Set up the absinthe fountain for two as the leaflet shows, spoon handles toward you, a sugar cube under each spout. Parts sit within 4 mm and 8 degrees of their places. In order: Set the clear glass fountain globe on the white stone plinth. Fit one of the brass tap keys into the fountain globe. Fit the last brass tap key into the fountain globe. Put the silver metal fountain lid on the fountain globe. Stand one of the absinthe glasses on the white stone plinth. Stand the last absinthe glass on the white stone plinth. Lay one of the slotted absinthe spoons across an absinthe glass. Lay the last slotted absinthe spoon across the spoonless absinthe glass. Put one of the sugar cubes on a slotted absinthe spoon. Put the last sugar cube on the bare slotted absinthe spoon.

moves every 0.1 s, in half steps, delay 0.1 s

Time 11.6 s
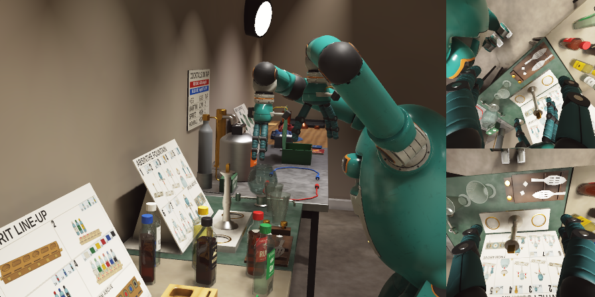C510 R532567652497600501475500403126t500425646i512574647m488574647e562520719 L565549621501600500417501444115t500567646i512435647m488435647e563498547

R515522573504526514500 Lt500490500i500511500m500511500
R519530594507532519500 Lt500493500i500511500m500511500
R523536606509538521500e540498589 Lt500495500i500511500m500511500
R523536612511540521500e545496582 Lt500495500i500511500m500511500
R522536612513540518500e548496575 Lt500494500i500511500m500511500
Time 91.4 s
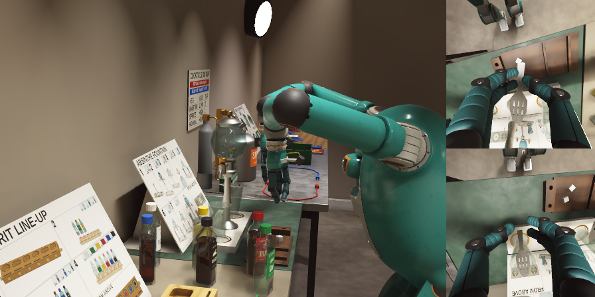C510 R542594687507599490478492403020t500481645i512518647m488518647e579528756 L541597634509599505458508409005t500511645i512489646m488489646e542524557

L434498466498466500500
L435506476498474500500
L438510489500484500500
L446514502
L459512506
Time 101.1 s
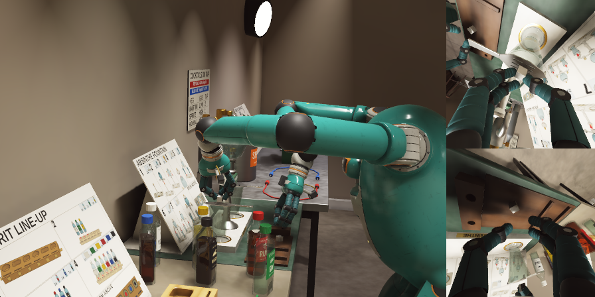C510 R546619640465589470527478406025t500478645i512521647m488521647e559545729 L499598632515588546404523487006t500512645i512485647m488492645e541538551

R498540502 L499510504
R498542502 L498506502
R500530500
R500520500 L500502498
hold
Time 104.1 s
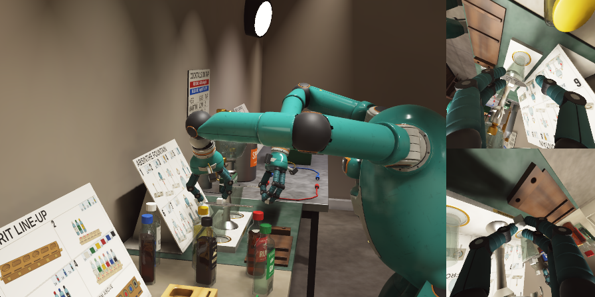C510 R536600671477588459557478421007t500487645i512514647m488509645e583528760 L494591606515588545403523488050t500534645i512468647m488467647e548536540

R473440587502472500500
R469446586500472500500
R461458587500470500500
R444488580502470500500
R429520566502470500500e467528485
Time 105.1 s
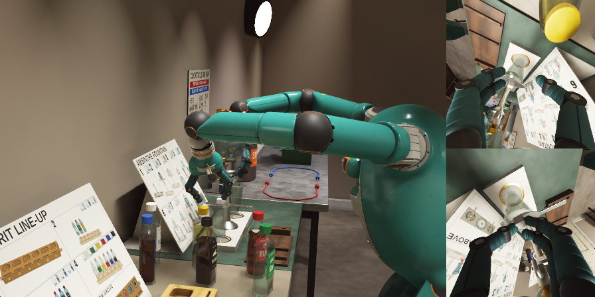C510 R512596697496588453585478452007t500487645i512514647m488509645e580536760 L494591605515588545403523488050t500534645i512467647m488467647e548536540

R494504477
R498502490
hold
hold
hold
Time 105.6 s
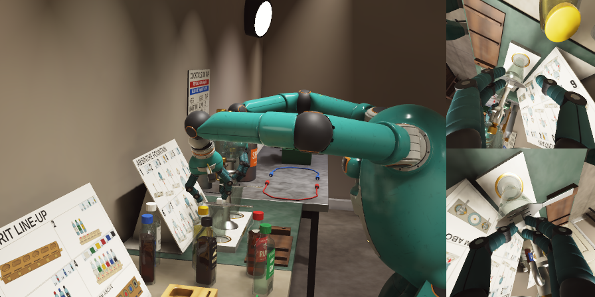C510 R512596694496588453585478451007t500487645i512514647m488509645e579537758 L494591605515588545403523488050t500534645i512467647m488467647e548536540

hold
R498504498500496500500
R497510494500494498500
R499510496500494498500
R500506498t500502499i500495498
R500504500t500501500i500498500
R500502500t500499500i500501500m500501500
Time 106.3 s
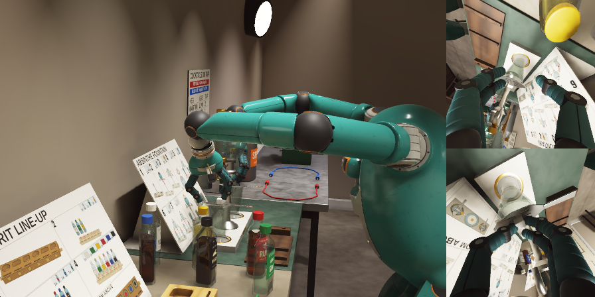C510 R511598693498588453586477455007t500487645i512514647m488509645e577538757 L494591605515588545403523488050t500534645i512467647m488467647e548536540

Rt500498500i500502500m500503500
Rt500497500i500504500m500504500
hold
Ri500502500m500504500
Rt500498500m500504501
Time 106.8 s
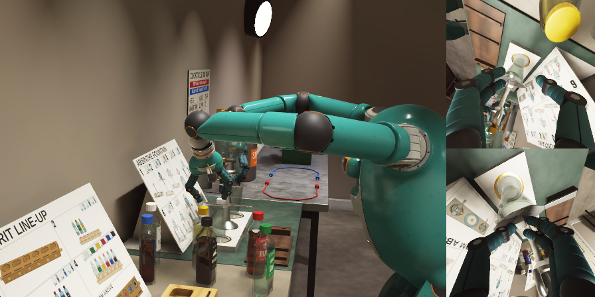C510 R511598693498588453586477455014t500484645i512518647m488512645e577538757 L494591605515588545403523488050t500534645i512467647m488467647e548536540

Rm500504501
hold
Rm500502501
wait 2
R501488506m500501500
R504476516
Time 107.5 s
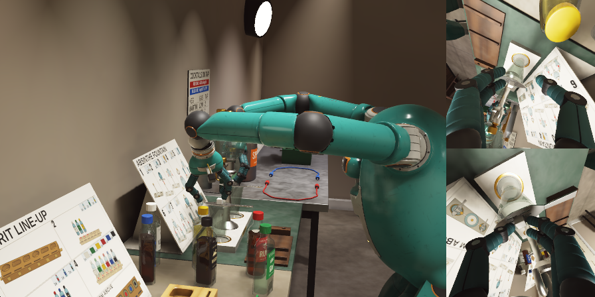C510 R512598693498588453586477455018t500482645i512518647m488517646e578538757 L494591605515588545403523488050t500534645i512467647m488467647e548536540

R507468533
R512470551t500495500i500504500m500505500
R512476565t500487500i500512499m500513500e535484527
R515486569500500500500t500485500i500515499m500515500
R515492573t500488500i500512500
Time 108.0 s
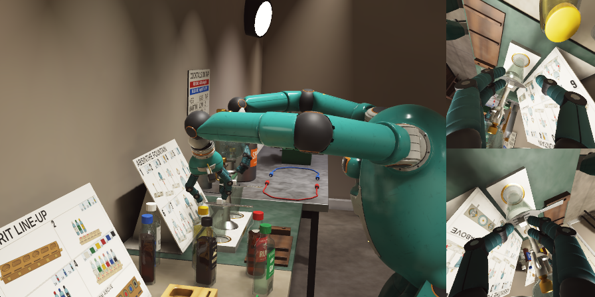C510 R515590708498588453586478454037t500472645i512526646m488527647e585535764 L494591605515588545403523488050t500534645i512467647m488467647e548536540

R515498571
R510502553
R507502531
R502500514
hold
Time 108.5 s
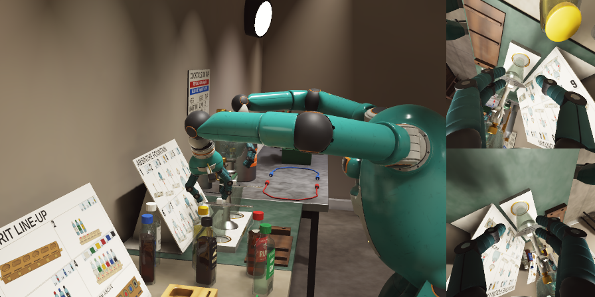C510 R517590720498588453586478455050t500466645i512533647m488533646e590536768 L494591605515588545403523488050t500534645i512467647m488467647e548536540

hold
hold
hold
hold
hold
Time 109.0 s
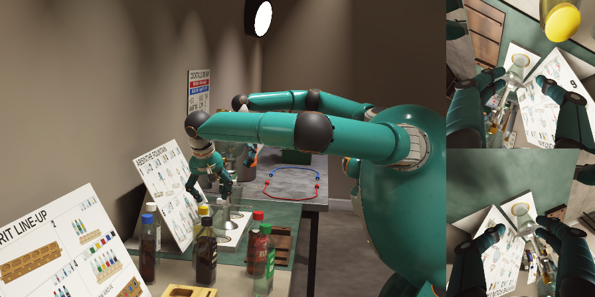C510 R517590720498588453586478454050t500466645i512533647m488533646e590536768 L494591605515588545403523488050t500534645i512467647m488467647e548536540

hold
hold
hold
hold
hold
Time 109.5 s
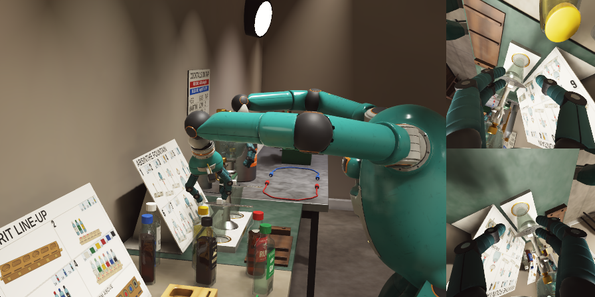C510 R517590720498588453586478454050t500466645i512533647m488533646e590536768 L494591605515588545403523488050t500534645i512467647m488467647e548536540

done
